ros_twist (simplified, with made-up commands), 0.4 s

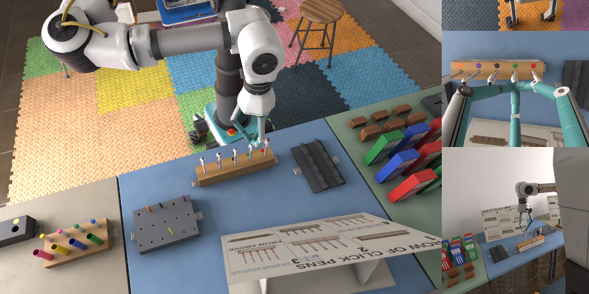R 470 -171 927, 0 0 -100, 62 79 0, 0, tips 0 -7 200, 6 3 200, -6 3 200. Camera 827 -406 1556, -50 20 -84, 43 90 -4

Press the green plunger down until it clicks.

twist: {linear: {x: 0.001, y: 0.000, z: -0.040}, angular: {x: 0.00, y: 0.00, z: 0.00}}
gripper: {position: 0.000}
thumb: {thumb_x: 0.000, thumb_y: 0.009, thumb_z: -0.004}
index: {index_x: -0.013, index_y: -0.008, index_z: -0.004}
middle: {middle_x: 0.012, middle_y: -0.008, middle_z: -0.004}
